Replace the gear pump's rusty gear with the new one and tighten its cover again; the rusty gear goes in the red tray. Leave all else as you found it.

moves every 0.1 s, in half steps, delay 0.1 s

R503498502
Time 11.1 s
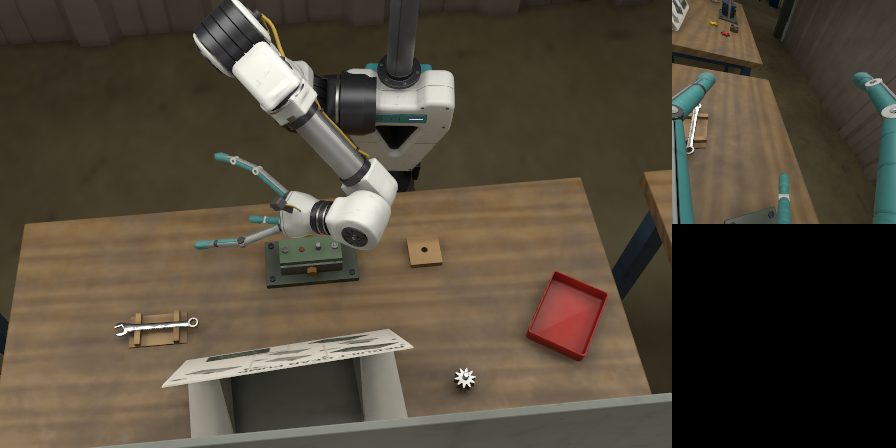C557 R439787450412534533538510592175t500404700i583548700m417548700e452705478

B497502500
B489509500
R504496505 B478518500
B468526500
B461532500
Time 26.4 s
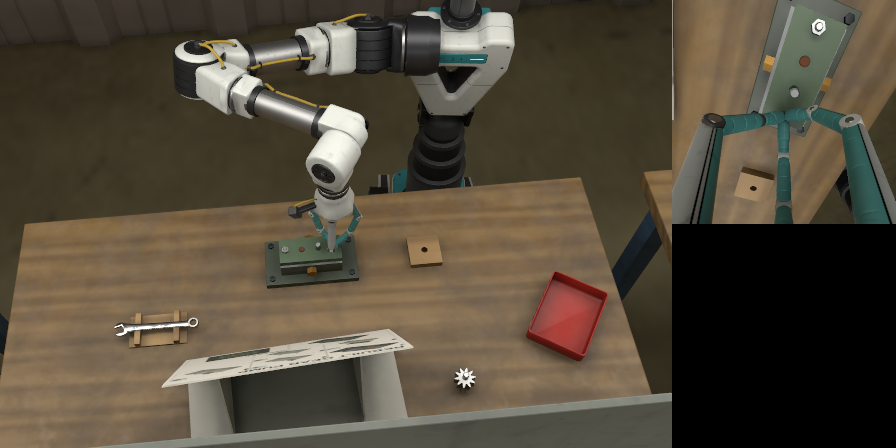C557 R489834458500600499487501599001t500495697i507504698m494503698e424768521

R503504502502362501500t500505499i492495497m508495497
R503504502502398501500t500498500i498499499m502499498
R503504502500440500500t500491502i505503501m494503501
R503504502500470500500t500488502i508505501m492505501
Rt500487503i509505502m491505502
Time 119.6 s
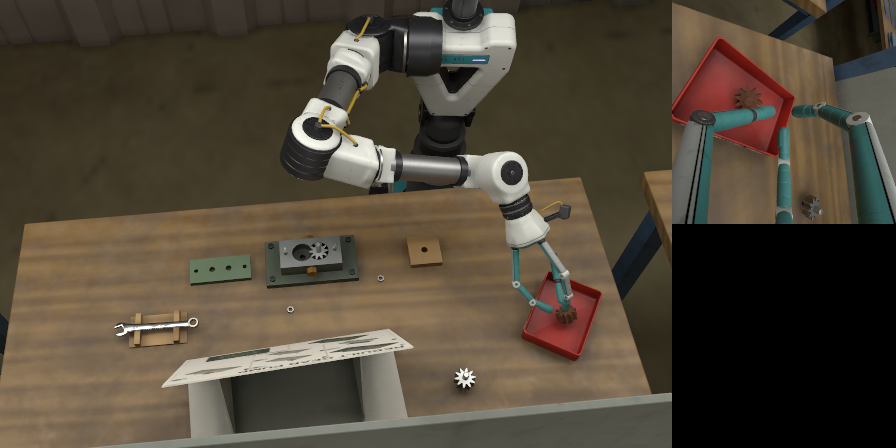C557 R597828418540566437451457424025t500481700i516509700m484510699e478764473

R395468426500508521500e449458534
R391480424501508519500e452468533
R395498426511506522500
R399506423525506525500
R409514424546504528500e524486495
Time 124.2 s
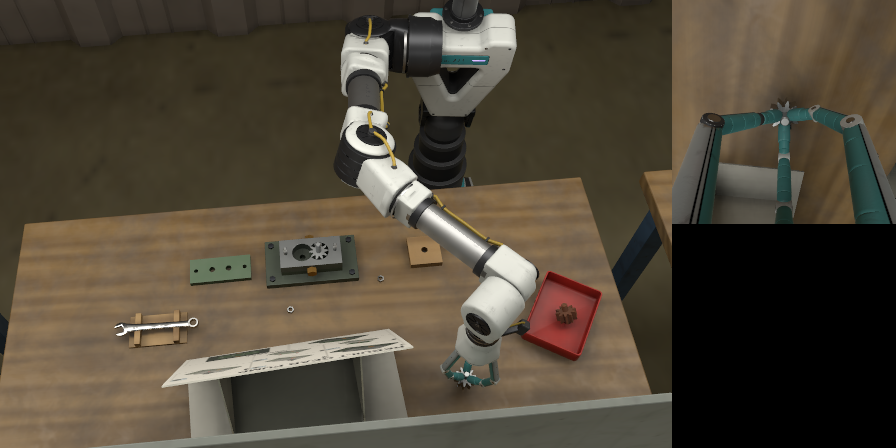C557 R554839388499600500478500403006t500492698i509506699m492505699e505766467

R501464503
hold
hold
hold
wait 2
R503472504500498500500
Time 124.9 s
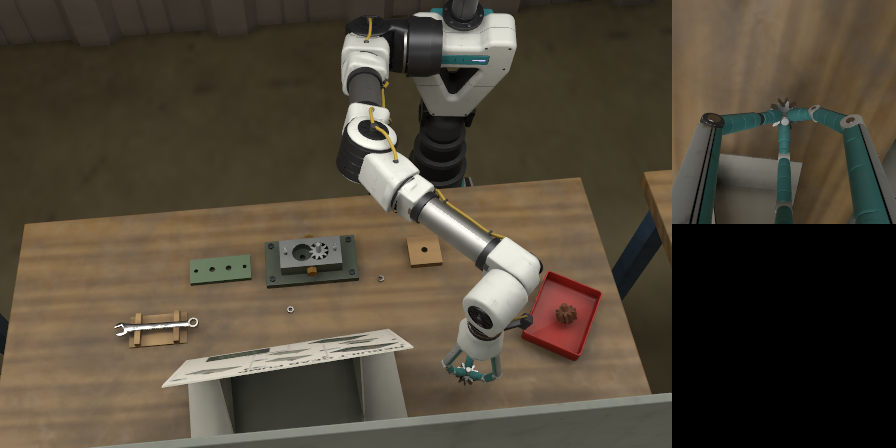C557 R554834388499600500478500403006t500492698i509506699m492505699e506764467

R501446507500494500500
R491420529499490502500e481460514
R475414557498488503500e442442525
R456434592499488506500e396442534
R439462617499488506500e368448544
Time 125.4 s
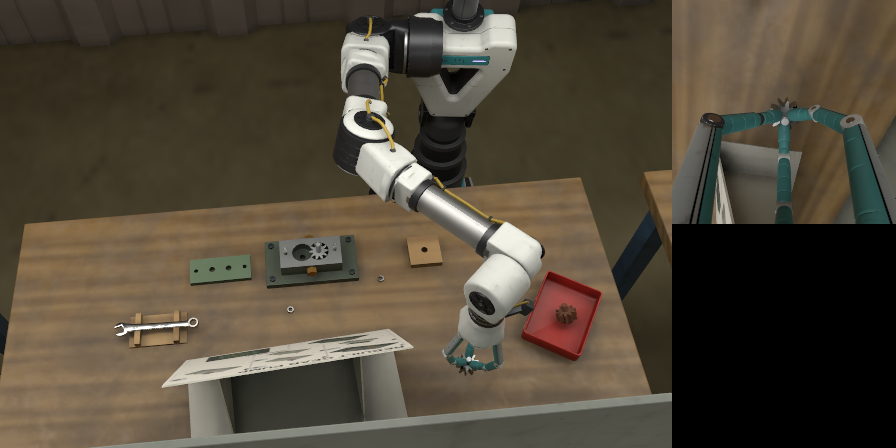C557 R551823393498600499483499401006t500492698i509506699m492505699e497755471

R427484631501490507500e359460552
R417494632500490509500e365468558
R408498625500490509500e369482562
R398498617500490509500e378486567
R389498605501490510500
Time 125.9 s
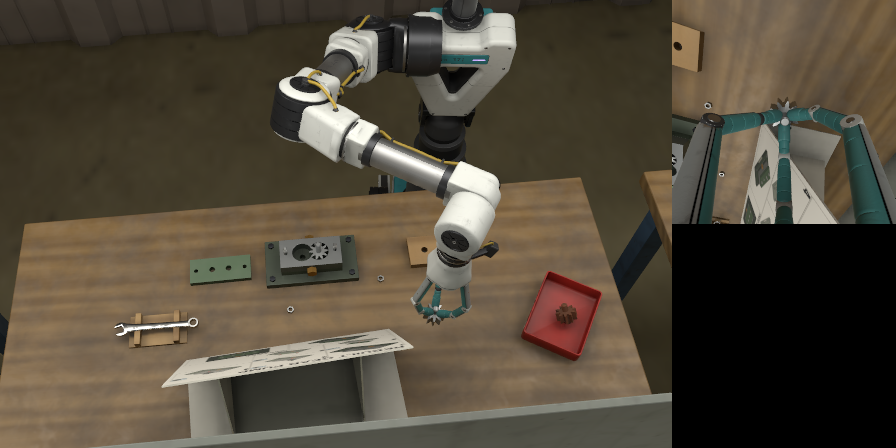C557 R534820418493600496491496401006t500492698i509506699m492505699e468748484

R382498597501490510500
R376498591501488510500t500516494i477485488m524487488
R374498588501488510500e393518585
R372498587500488512500e399520590
R373496585500490512500e404526595
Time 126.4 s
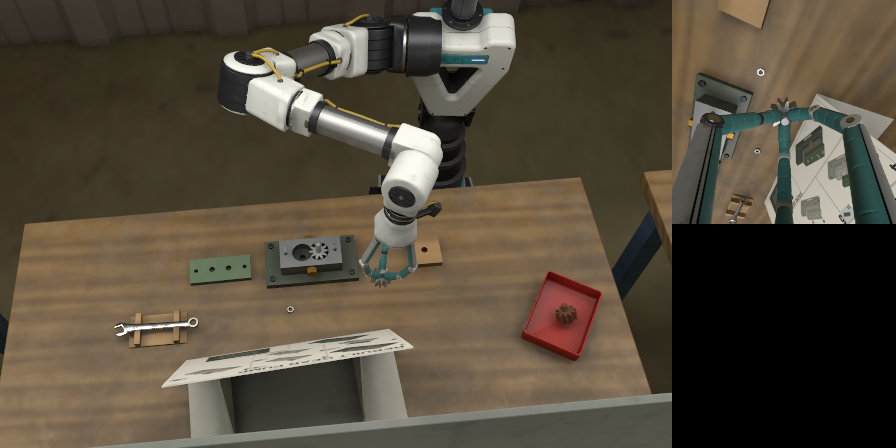C557 R508820436487599495499495400006t500491699i509505699m492505699e444750501

R374496583500490512500e405536601
R373498580501488510500e411546602
R379506577501488510500e420556599
R392518570501490510500e432560590
R425532548e453550563
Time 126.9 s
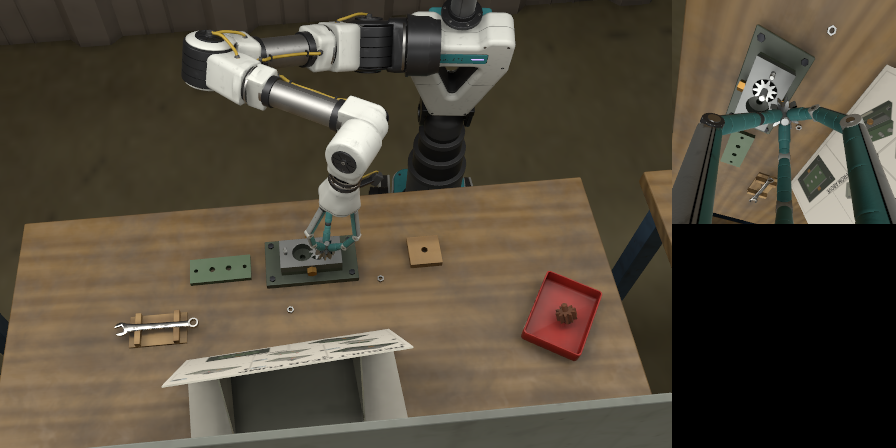C557 R480821452481598493508494400006t500491699i509505699m492505699e426759521

R459542528502496505500
R487534511
R500518504i476487488
hold
hold
